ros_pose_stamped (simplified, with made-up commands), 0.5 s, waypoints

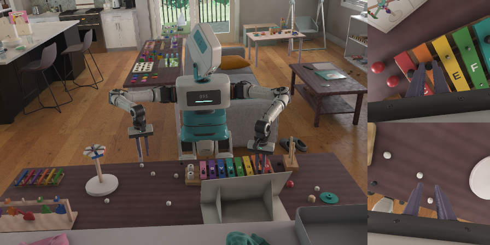R 440 -350 889, 0 0 -100, 19 -98 0, 29. L 540 266 811, 0 0 -100, -36 -93 0, 17. Base. Camera 1961 -50 1830, -89 -4 -45, -1 100 -7
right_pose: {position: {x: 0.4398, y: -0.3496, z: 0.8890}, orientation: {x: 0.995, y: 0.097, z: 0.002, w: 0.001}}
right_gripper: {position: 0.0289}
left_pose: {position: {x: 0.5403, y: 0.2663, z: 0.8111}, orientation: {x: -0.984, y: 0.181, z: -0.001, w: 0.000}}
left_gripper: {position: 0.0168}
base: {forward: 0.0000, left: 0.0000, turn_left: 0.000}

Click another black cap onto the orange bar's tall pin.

right_pose: {position: {x: 0.4401, y: -0.3495, z: 0.8887}, orientation: {x: 0.995, y: 0.097, z: 0.001, w: 0.001}}
left_pose: {position: {x: 0.5405, y: 0.2661, z: 0.7911}, orientation: {x: -0.984, y: 0.181, z: -0.001, w: 0.000}}
left_gripper: {position: 0.0012}
